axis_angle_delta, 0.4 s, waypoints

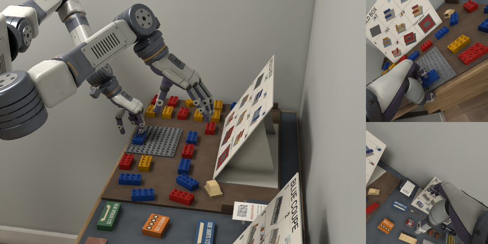R 618 -67 1224, 0 0 -100, 100 0 0, 96, tips 15 -12 123, 21 106 124, 4 106 125, -13 107 122, -28 104 102. L 373 383 909, 3 0 -100, -100 -1 -3, 27, tips 15 -17 124, 15 -74 126, 7 -44 74, -10 -40 66, -22 -39 59. Base. Camera 797 -1124 1742, -15 88 -45, 98 18 2

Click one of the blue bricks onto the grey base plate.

right position: 0.3 0.1 -0.1; rotation: -0.37 0.93 0.06 0.2
left position: 1.4 -1.0 1.7; rotation: -0.10 0.99 -0.10 1.7; gripper: 3.2; thumb: 0.0 0.1 0.0; index: 0.1 -0.7 0.0; middle: 0.0 0.0 0.0; ring: 0.0 0.0 0.0; little: 0.0 0.0 -0.1
